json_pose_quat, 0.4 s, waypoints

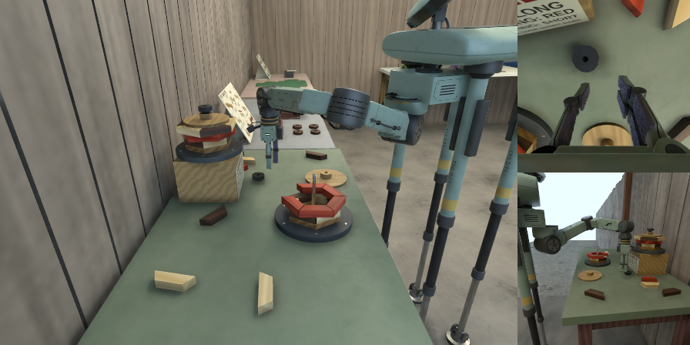R 632 -195 66, 0 0 -100, -50 -87 0, 47. Base. Camera 965 868 531, -23 -88 -42, -96 27 -4
{"arm": {"position": [0.632, -0.195, 0.066], "rotation": [0.002, -0.966, 0.257, 0.001], "gripper": 0.047}, "base": [0.000, 0.000, 0.000]}

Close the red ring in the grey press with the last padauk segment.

{"arm": {"position": [0.694, -0.290, 0.063], "rotation": [-0.002, -0.958, 0.286, -0.002]}}
